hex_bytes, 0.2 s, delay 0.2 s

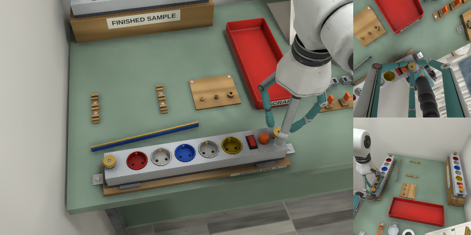R 193 561 381, 0 100 0, 64 0 -77, 34, tips 0 -22 200, 21 11 200, -21 11 200. Camera 645, -2 80 59, 100 2 0

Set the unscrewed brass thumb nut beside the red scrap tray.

7FA80B80B800800800D1E8008008007F4804802800800800
